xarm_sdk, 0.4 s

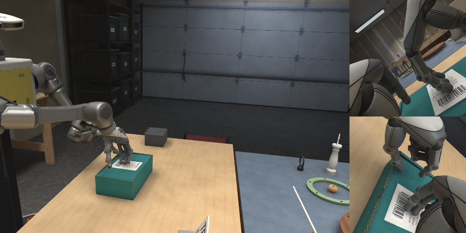R 658 -87 108, 12 -26 -96, 25 94 -22, 70, tips 12 7 134, 24 92 136, 6 94 136, -12 95 131. L 637 25 106, 53 1 -85, -85 -1 -53, 17, tips 15 -28 133, 16 -77 136, 7 -47 79, -11 -44 71. Base. Camera 1092 -969 601, -21 93 -29, 97 23 4
right.set_servo_cartesian([657.6, -86.6, 108.4, -167.0, 10.2, 167.5])
right.set_gripper_position(570)
right.move_thumb(11.5, 7.4, 133.9)
right.move_index(24.4, 92.0, 135.6)
right.move_middle(6.5, 94.3, 135.7)
right.move_ring(-11.6, 95.3, 131.5)
left.set_servo_cartesian([636.9, 25.0, 106.3, -147.9, 0.0, -89.3])
left.set_gripper_position(141)
left.move_thumb(15.0, -28.2, 133.4)
left.move_index(16.1, -76.7, 135.6)
left.move_middle(7.2, -46.6, 79.4)
left.move_ring(-10.6, -43.8, 71.2)
base.move(0.0, 0.0, 0.0)

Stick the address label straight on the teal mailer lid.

right.set_servo_cartesian([634.7, -87.3, 102.1, -166.0, 9.7, 168.0])
right.set_gripper_position(597)
right.move_index(27.4, 99.1, 135.5)
right.move_middle(6.4, 94.1, 135.8)
right.move_ring(-11.6, 95.4, 131.5)
left.set_servo_cartesian([638.1, 24.4, 102.5, -147.8, 0.0, -89.3])
left.set_gripper_position(227)
left.move_thumb(12.9, -17.1, 135.4)
left.move_index(16.0, -76.4, 135.5)
left.move_middle(7.1, -46.5, 78.9)
left.move_ring(-10.6, -43.8, 70.5)
base.move(0.1, 0.1, 0.0)
